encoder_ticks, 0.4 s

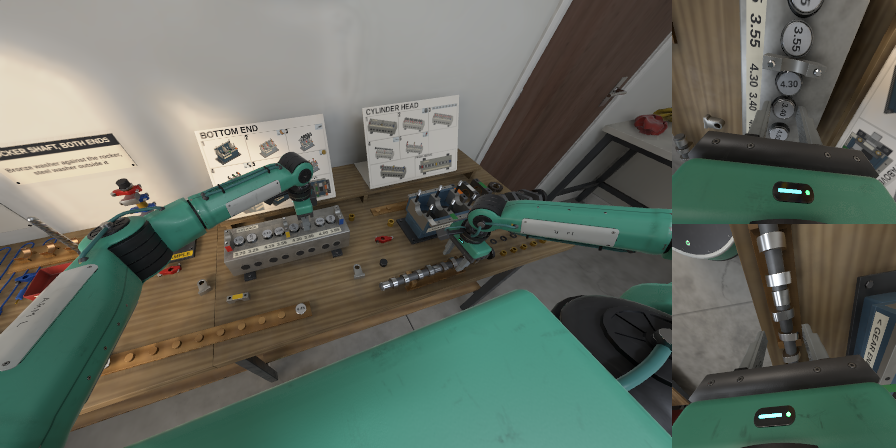R joints 76 94 -104 122 -105 66 -58, 361 -497 878, 0 0 -100, 100 -2 0, 52. L joints 75 2 -85 69 75 -88 -25, 625 -92 922, 0 -1 -100, 100 -3 0, 38. Torso joints 689. Base. Camera 128 -29 1477, 62 -21 -76, -33 -94 0
2909,3116,862,3435,848,2795,1390,52,2903,2071,1076,2834,2899,1049,1761,38,689,0,0,2048

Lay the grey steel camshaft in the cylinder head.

2911,3105,868,3421,858,2799,1376,52,2944,2088,1095,2873,2932,1010,1781,38,688,0,0,2048
